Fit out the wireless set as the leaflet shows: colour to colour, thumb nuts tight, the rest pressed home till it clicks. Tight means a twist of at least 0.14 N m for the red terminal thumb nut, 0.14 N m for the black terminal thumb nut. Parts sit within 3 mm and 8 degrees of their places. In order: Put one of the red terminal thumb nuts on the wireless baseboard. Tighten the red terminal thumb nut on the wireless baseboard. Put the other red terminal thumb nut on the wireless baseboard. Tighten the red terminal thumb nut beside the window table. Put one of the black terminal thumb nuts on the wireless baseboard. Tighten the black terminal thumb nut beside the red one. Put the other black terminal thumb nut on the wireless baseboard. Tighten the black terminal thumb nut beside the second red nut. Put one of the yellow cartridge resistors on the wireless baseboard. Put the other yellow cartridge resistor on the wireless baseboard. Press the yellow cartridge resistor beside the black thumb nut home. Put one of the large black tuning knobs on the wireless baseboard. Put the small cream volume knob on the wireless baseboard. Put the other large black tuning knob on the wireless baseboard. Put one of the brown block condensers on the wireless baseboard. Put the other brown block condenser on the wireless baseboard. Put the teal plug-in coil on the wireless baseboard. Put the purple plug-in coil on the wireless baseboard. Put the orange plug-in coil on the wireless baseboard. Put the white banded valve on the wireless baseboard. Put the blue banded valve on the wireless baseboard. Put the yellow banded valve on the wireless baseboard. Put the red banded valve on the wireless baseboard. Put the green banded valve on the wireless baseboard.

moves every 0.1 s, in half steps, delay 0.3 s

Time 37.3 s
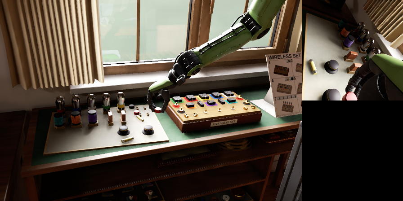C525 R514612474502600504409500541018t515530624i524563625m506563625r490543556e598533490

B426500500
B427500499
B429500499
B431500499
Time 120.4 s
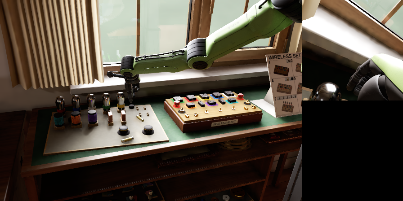C525 R480626526505600506506494600031t515524624i524570625m506570625r490540566e545558475

R500502500
R500512500497504502500
R500522500493508504500
R500534500493504504500
R502542499494498506500t500505500i500496500m500496500
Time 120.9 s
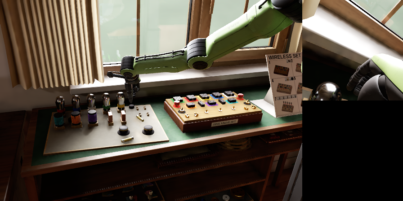C525 R480626527505600506507494600031t515524624i524570625m506570625r490540566e545558475

R502536499496494505500i500489500m500490500
R501522502499492503500t500505500i500493500m500493500
R501512502t500505500i500494500m500495500
R502506499t500504499i500499499m500500499
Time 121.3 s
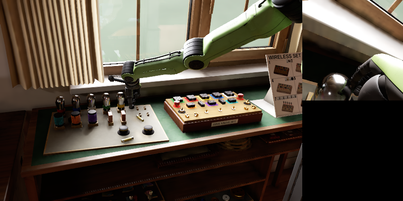C525 R480634526501600501508499600027t515526624i524568625m506568625r490540566e541558472

R500502500500500500500t501510497i499497498m500497498r500500498
Rt501515496i499494498m500495498r500500497
R500502500t501512497i499495499
Rt501512497i499494499r500500497
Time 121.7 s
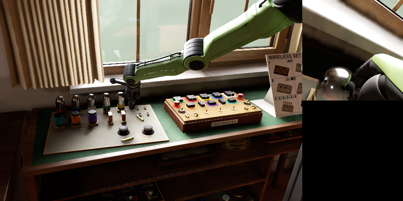C525 R480636526500600501505499600020t515528625i524563625m506564625r490540566e541558471

Rt501513496m500494497r500500497
Ri499493498
R502500499r500500497
R502492499501500497500m500494498
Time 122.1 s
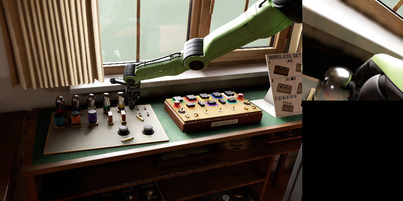C525 R480636527500600501505499600018t515529624i524563625m506563625r490540562e541558471

R499480498502502496500
R497470499505502497500r500501498
R499464498505502497500
R499456498506502494500
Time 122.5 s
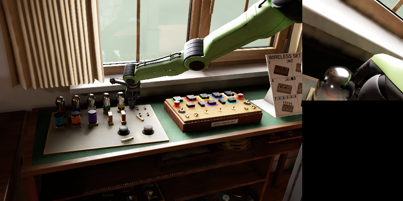C525 R481635526501600501505499600018t515529624i524562625m506563625r490540558e542558472

R498448494507498493500r500501499
R496442476509488492500
R495438456510480489500
R497448433508474490500r499501499
